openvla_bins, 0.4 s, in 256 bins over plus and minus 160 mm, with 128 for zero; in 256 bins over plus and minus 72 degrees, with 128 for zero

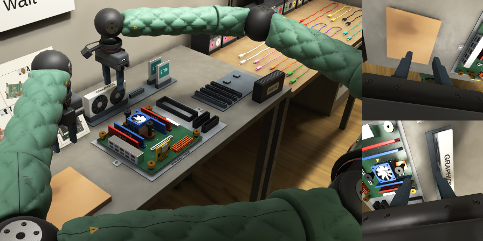R -220 -120 1343, -3 83 56, -76 -38 52, 50. L -295 56 1037, -3 82 57, 65 -42 64, 42. Camera 823, 3 -82 -57

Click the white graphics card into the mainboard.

101 114 160 128 128 128 117 128 128 128 128 128 128 98
